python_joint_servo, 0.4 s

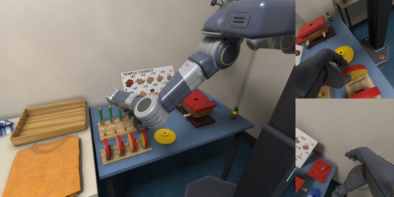R joints 21 84 -39 90 44 -115 37, 544 -142 476, 0 0 -100, 100 0 0, 96, tips 15 -12 123, 21 106 124, 4 106 125, -13 107 122, -28 104 102. L joints 89 55 -91 65 88 -100 -105, 282 422 60, -26 0 -97, -1 100 0, 14, tips 15 -31 125, 24 -60 126, 6 -61 125, -10 -40 66, -21 -39 59. Torso joints 657. Base. Camera -338 618 625, 82 -30 -49, -35 -94 -2
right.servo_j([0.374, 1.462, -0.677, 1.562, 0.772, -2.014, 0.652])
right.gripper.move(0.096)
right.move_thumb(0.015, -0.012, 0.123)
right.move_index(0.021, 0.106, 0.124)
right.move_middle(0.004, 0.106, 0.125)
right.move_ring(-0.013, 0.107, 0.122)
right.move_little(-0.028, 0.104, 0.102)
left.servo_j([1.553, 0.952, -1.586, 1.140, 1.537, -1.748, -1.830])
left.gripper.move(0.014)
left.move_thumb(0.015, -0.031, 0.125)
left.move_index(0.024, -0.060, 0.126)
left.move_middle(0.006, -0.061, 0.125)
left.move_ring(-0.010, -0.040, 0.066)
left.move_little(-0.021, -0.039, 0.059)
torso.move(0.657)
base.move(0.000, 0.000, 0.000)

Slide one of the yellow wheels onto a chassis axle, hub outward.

left.gripper.move(0.000)
left.move_thumb(0.018, -0.055, 0.116)
left.move_index(0.022, -0.050, 0.121)
left.move_middle(0.005, -0.051, 0.120)
left.move_ring(-0.010, -0.040, 0.061)
left.move_little(-0.020, -0.040, 0.055)
